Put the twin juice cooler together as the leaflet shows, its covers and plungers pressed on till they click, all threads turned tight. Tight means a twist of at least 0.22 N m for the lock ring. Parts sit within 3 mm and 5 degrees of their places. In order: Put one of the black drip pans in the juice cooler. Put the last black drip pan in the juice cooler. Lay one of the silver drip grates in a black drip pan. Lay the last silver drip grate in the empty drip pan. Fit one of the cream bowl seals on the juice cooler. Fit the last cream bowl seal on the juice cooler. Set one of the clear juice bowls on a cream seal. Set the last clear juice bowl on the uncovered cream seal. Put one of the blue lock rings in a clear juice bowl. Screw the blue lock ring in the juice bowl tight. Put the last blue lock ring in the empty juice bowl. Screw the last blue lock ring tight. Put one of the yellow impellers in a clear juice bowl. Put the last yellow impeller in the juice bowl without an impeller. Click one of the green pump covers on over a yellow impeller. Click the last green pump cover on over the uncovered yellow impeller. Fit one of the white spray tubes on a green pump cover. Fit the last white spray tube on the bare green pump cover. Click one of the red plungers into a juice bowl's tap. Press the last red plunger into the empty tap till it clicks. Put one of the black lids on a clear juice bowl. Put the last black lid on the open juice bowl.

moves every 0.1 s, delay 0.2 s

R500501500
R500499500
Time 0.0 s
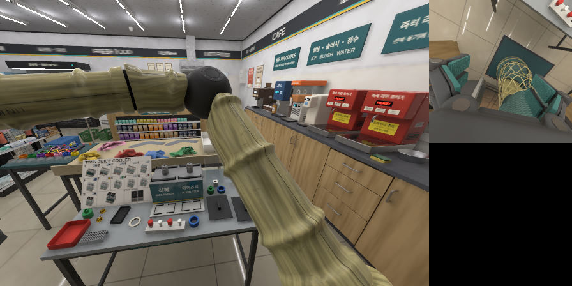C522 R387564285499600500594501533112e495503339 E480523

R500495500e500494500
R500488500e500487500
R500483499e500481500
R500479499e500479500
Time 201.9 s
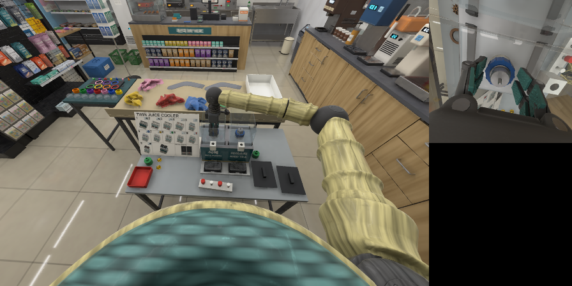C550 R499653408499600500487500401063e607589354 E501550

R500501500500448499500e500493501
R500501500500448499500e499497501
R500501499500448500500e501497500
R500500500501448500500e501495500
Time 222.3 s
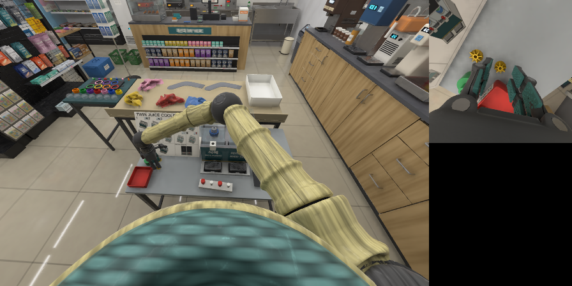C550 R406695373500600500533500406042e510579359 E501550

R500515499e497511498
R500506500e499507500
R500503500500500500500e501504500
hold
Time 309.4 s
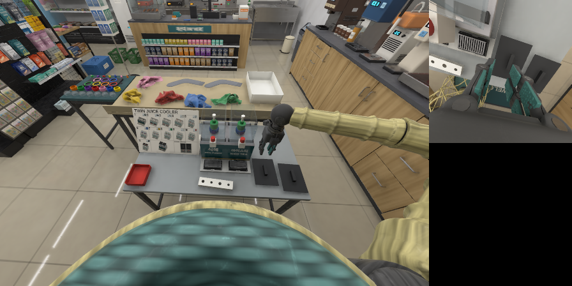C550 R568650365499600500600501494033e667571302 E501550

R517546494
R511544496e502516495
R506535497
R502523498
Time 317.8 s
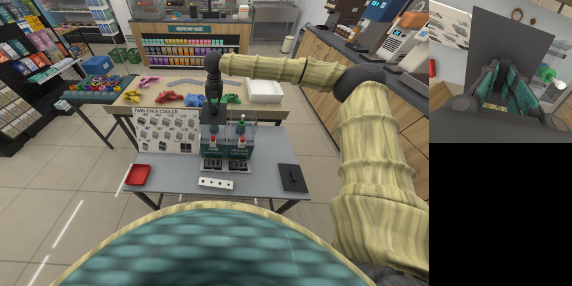C550 R499615408500600500600500494018e607553354 E501550

R499496499
R499486499
R504479499e503490497
R511476497e510491494
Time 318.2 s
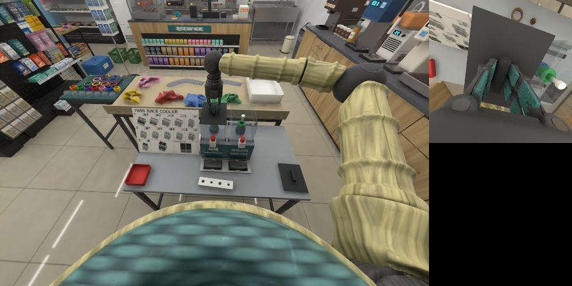C550 R499614408500600500600500494027e607553354 E501550

R525483494500500500506e521494489
R539494492e534498482
R549502489e542502477
R552503488500501500500e542503475
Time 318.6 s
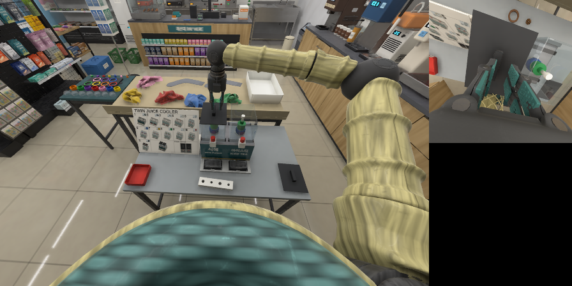C550 R504606407500600500600500494028e612549351 E501550

R551503489e542505473
R551504489e540506472
R552504488e540505469
R552504488e536504469
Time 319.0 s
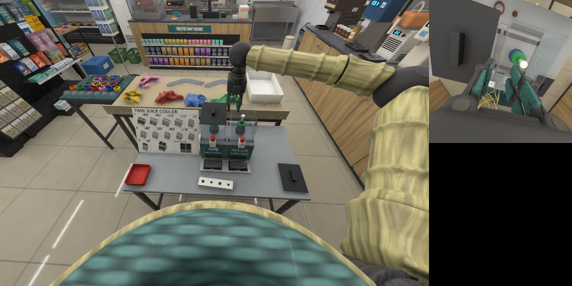C550 R526606402499600501600501493033e630551340 E501550

R551505487499501499500e535507468
R549508487e534510467
R547513485e532510466
R545520482e530510465
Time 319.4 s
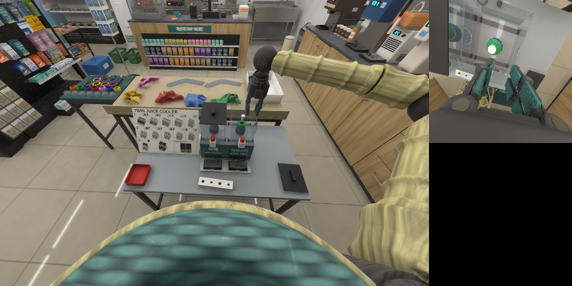C550 R549608397499600500600501492033e647553326 E501550

R540526480e528515466
R535532478
R531536478
R529537477500501500500
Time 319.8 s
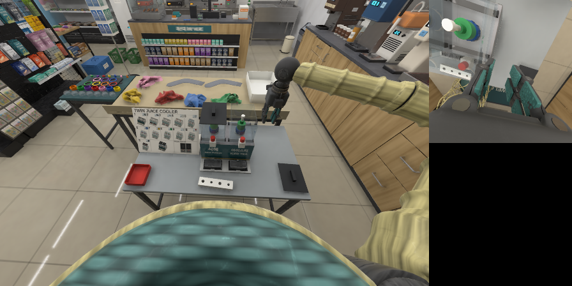C550 R569616389500600500600500492033e660559311 E501550

R529537476
R529538476e518517467
R528538477e516518468
R528538477
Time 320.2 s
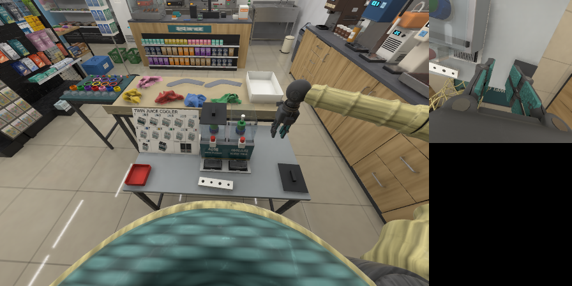C550 R582632379500600500600500491033e670565296 E501550

R528538477
R528538477
R528538477
R529538476
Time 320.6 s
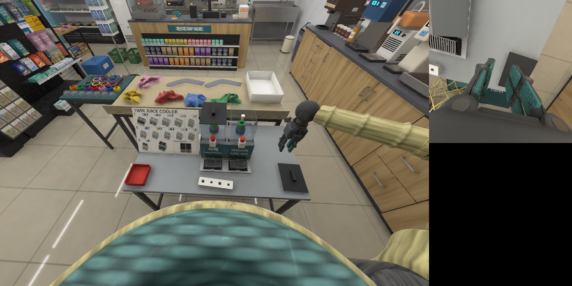C550 R595649369500600500600500491033e676571282 E501550

R529538476500501500500
R528537477
R525533480
R519526484500500499500
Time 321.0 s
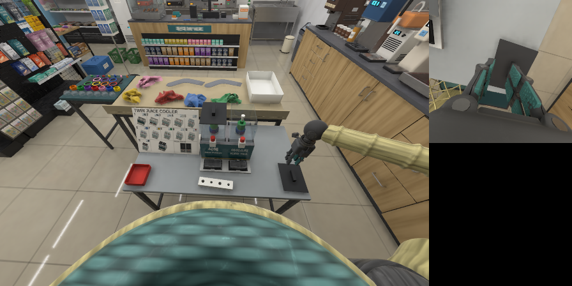C550 R608666359499600500600501490033e680575268 E501550

R512516490
R505507496
hold
R499500500
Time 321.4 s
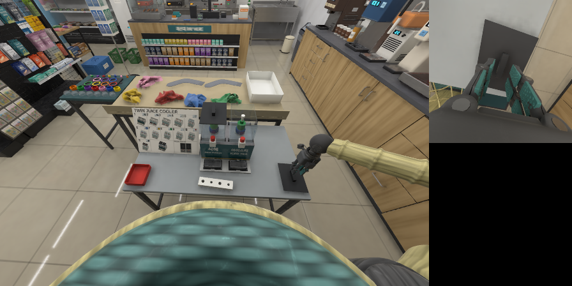C550 R617677351500600500600500490033e682576260 E501550

hold
hold
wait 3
R500508500
R501518500
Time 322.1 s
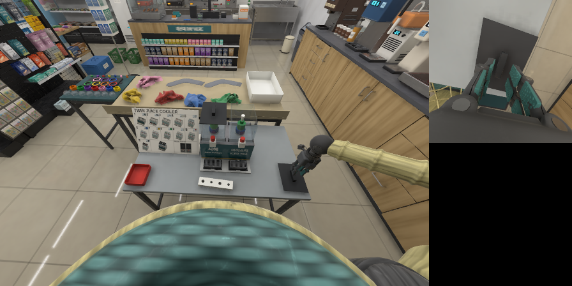C550 R617677352500600500600500490033e682576260 E501550

R501528500e498508507
R500533500
R500527499
R499516500
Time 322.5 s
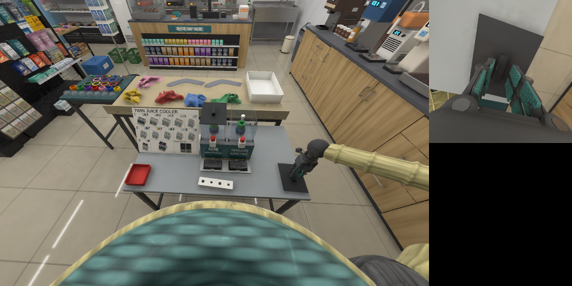C550 R618687352500600500600500490033e682579262 E501550

R499507500
hold
hold
R500500500500500500473
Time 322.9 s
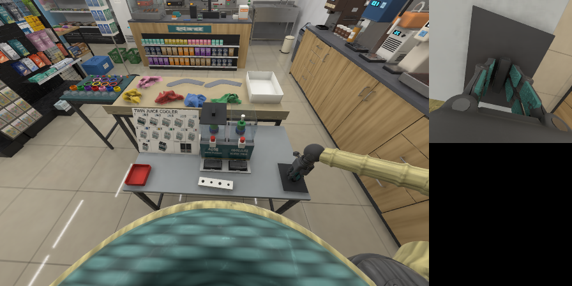C550 R618693352500600500600500490033e681581265 E501550

hold
R499500500
hold
hold
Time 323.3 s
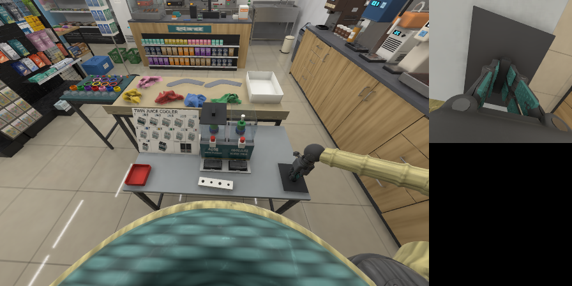C550 R618693352500600500599500490017e681581265 E501550

hold
hold
hold
R499499500
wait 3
R500490500
R499479501
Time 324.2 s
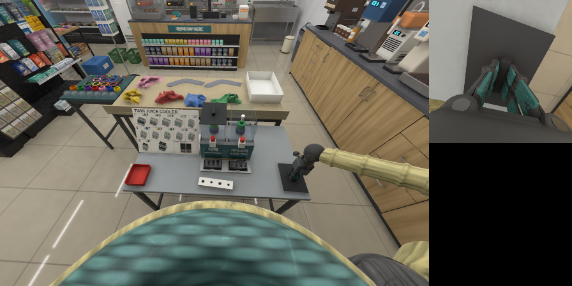C550 R617693352500600500600500490017e681580265 E501550

R497465502
R494454504
R489450509
R484451513
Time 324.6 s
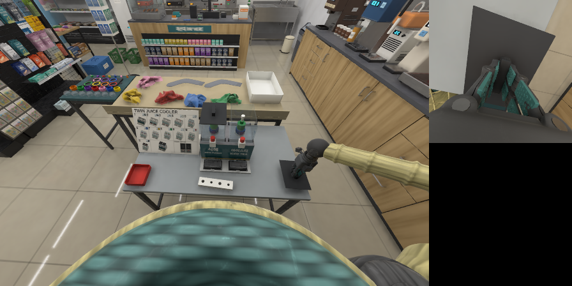C550 R617681352500600500600500490017e682578262 E501550

R479453517e497494514
R477456520500499500500e495495521
R476457520
R476456520
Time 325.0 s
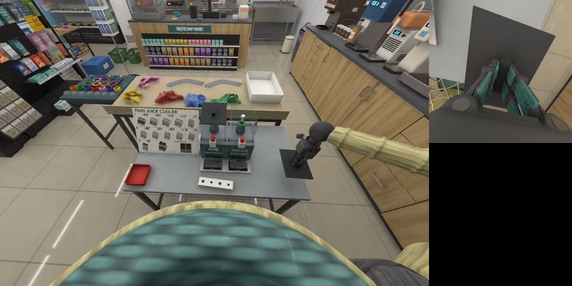C550 R610660358500600500600500490017e681575264 E501550

R476457519
R476457520
R476457520e490489528
R476457520500499500500
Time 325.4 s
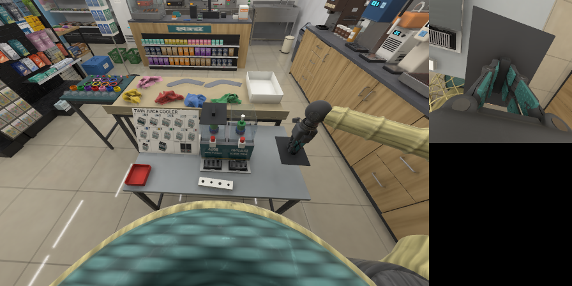C550 R599641367500600500600500491017e679570275 E501550

R475459521
R473460523
R469466526e481486537
R466471528e478489540
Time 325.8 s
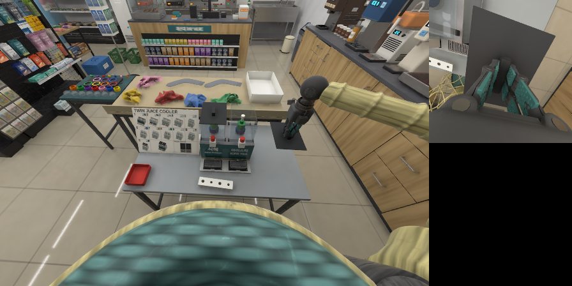C550 R589622376500600500600500492017e674564288 E501550

R464478531500499500500
R462485533
R460491533500499500500
R459495533e467493541
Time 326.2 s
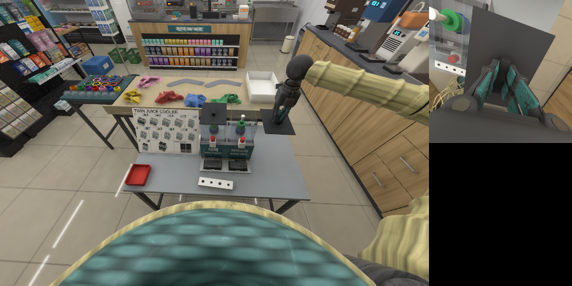C550 R574611389500600500600500493017e664558305 E501550

R459498534501499500500e467499539
R461500533
R468500527
R477500519
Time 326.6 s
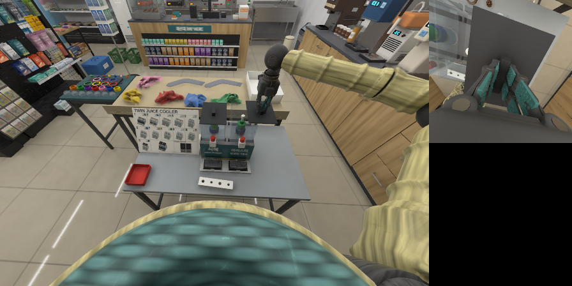C550 R557608404500600499600500494017e650555323 E501550

R488499510
hold
hold
hold
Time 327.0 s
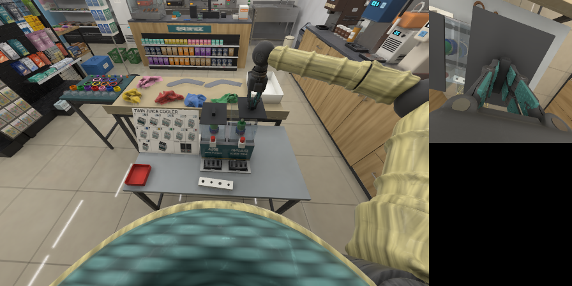C550 R548608411500600500600500494017e640553333 E501550

R499500500
hold
hold
hold
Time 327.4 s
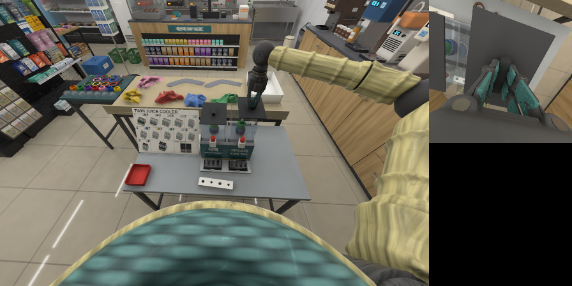C550 R548608411500600500600500494017e640553333 E501550

hold
R492501496e498502502
R484503491e496503504
R479504488e493501506
R479505488e493501506
R485507492
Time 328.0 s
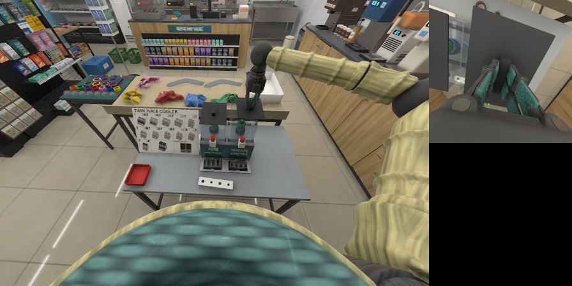C550 R545609409500600500600500494017e639553334 E501550

R494508497
R499509499
R500510499
R499510499
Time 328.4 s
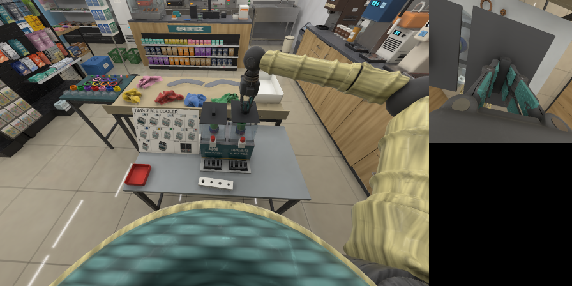C550 R539611406500600500600500494017e637554336 E501550

R499509500
R500505500
R500501499
R500500500
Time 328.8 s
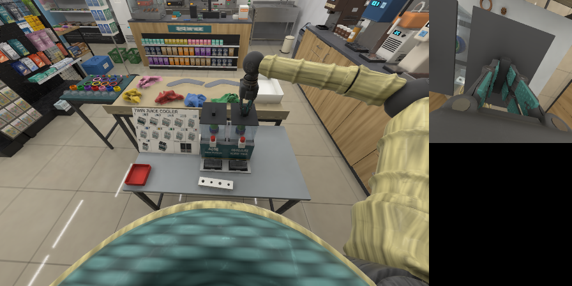C550 R539615406500600500600500494017e637555336 E501550

hold
hold
hold
R500501499500500500510
hold
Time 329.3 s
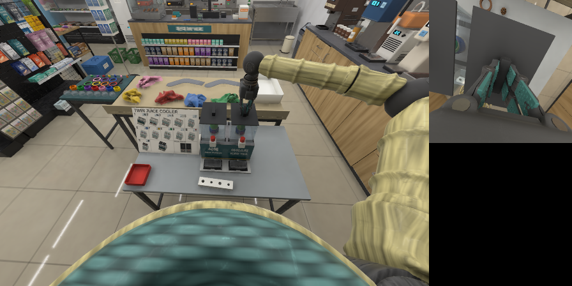C550 R539615406500600500600500494017e637555336 E501550

hold
hold
R499496500e501503500
R499488500
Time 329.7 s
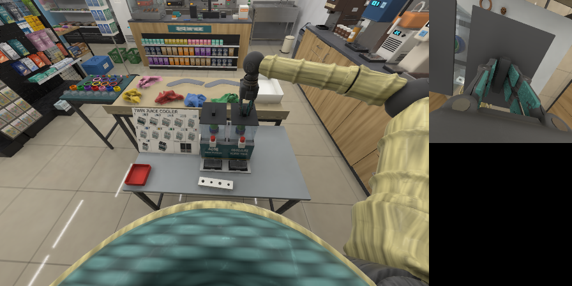C550 R539615406500600500600500494027e637555336 E501550

R499476499
R500463498e499482497
R502459490e504483493
R505464476e511485487
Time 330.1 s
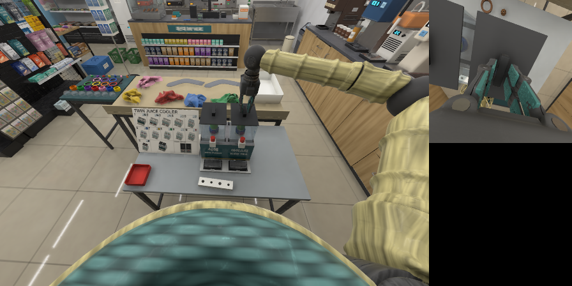C550 R539608406500600500600500494027e637553335 E501550

R509474464e518489481
R511485457e523495477
R511492453e524498476
R511494453e523497475
